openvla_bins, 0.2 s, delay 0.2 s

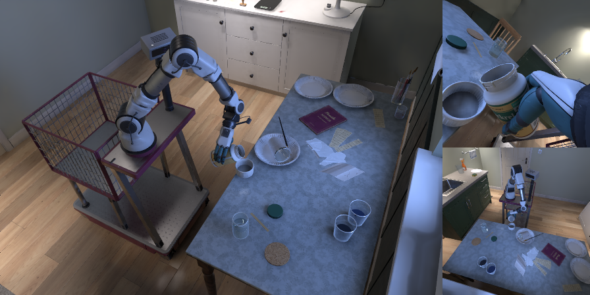R 16 40 1613, -10 78 61, -33 56 -76, 75, tips 16 0 126, 21 89 126, 4 91 125, -13 88 122. Camera 2028, -6 -70 -71

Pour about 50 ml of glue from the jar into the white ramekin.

128 128 128 128 128 128 159 128 128 128 128 128 128 128 128 128 128 128 128
